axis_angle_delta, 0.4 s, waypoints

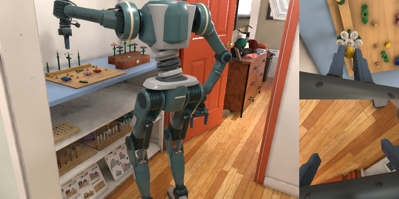R 106 -340 502, 0 0 -100, -1 100 0, 110. L 526 430 1027, 0 1 -100, -100 -6 0, 17. Base. Camera -1139 672 1283, 84 -42 -36, -44 -90 1

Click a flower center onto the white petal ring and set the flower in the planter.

right position: 0.0 0.0 0.0; rotation: 0.27 0.43 -0.86 0.6
left position: 0.1 -0.3 -1.4; rotation: -0.20 -0.81 -0.55 0.1; gripper: 0.0
base: 0.0 0.0 0.0
